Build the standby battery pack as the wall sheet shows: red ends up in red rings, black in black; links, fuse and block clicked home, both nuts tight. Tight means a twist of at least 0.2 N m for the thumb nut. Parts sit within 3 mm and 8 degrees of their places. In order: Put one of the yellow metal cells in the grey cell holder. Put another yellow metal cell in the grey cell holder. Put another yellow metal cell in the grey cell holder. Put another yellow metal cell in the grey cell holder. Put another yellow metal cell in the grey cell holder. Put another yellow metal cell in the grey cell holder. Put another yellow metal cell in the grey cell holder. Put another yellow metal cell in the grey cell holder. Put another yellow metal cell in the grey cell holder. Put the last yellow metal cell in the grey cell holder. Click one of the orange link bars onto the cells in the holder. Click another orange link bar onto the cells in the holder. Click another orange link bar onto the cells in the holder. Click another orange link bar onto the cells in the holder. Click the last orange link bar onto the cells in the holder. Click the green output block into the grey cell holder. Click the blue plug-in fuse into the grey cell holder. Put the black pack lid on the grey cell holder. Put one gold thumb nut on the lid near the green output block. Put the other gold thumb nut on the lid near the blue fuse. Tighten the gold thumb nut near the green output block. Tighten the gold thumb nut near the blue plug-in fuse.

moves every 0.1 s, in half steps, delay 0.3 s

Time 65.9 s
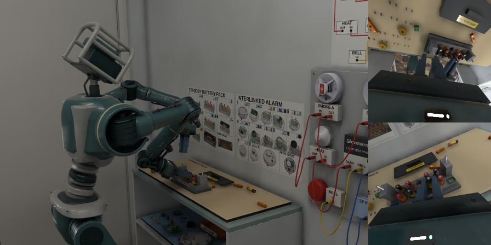C511 R505645694588543523525500403012e503568659 L494630731484595472558486419017e433558766

R500504500500500500510
R500502500500500500505
hold
hold
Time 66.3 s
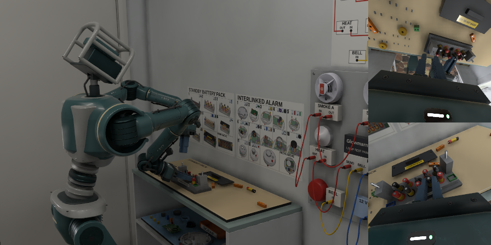C511 R505648694588543523525500403012e502570660 L494630731484595472558486419017e433558766

hold
hold
R500498500
R500488500
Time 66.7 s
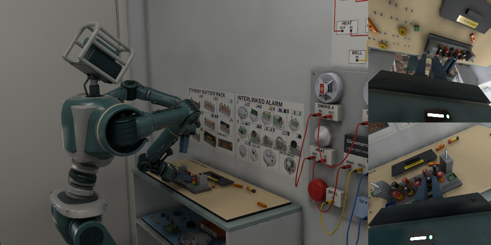C511 R505649694588543523525500403012e502570660 L494630731484595472558486419017e433558766

R500476500
R500462500
R501456498
R508458488
